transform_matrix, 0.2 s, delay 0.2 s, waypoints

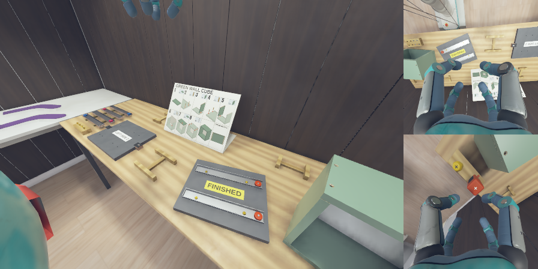R 492 -414 332, 0 -1 -100, 100 3 0, 56, tips 0 -35 123, 35 0 123, 0 35 124, -34 0 124. L 341 293 521, -1 0 -100, -66 75 0, 48, tips 0 31 123, 31 0 123, 0 -30 123, -30 0 123. Base. Head 36 34. Camera 148 52 478, 67 49 -57, 59 -81 0
right matrix: -0.027 1.000 -0.003 0.492 1.000 0.027 -0.007 -0.414 -0.007 -0.004 -1.000 0.332; gripper: 0.056; thumb: 0.000 -0.035 0.123; index: 0.035 0.000 0.123; middle: 0.000 0.035 0.124; ring: -0.034 0.000 0.124
left matrix: -0.754 -0.657 -0.009 0.341 -0.657 0.754 -0.001 0.293 0.007 0.005 -1.000 0.521; gripper: 0.048; thumb: 0.000 0.031 0.123; index: 0.031 0.000 0.123; middle: 0.000 -0.030 0.123; ring: -0.030 0.000 0.123
base: 0.000 0.000 0.000
head: 0.630 0.601

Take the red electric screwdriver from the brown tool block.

right matrix: -0.015 1.000 -0.003 0.490 1.000 0.015 0.001 -0.415 0.001 -0.003 -1.000 0.332; middle: 0.000 0.035 0.123
left middle: 0.000 -0.031 0.123; ring: -0.031 0.000 0.123
base: 0.004 0.001 -0.008
head: 0.620 0.599
